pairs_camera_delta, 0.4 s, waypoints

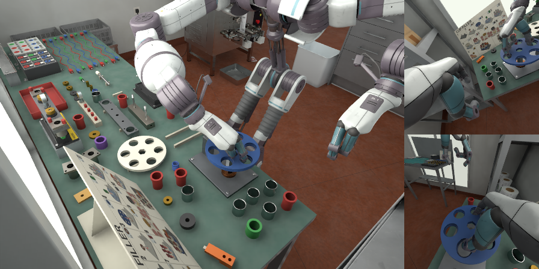R 93 48 834, 33 48 81, 63 53 -57, 52, tips 21 8 153, 21 105 155, 9 56 79. L 361 39 700, -3 75 66, 72 -44 53, 38, tips 23 -18 143, 22 -99 145, 9 -54 93. Base. Camera 710, 3 -74 -67

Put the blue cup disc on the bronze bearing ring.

R: position x=-3 y=+19 z=+20 rotation rx=+0.2 ry=+0.1 rz=+0.6 grip=-15 thumb thumb_x=+2 thumb_y=+22 thumb_z=-1 index index_x=+2 index_y=-22 index_z=-2 middle middle_x=+0 middle_y=+0 middle_z=+0 | L: position x=+0 y=+0 z=+0 grip=-1 thumb thumb_x=+0 thumb_y=+0 thumb_z=+0 index index_x=+1 index_y=+0 index_z=+0 middle middle_x=+0 middle_y=+0 middle_z=+0 | base forward=+0 left=+0 turn_left=+0.0
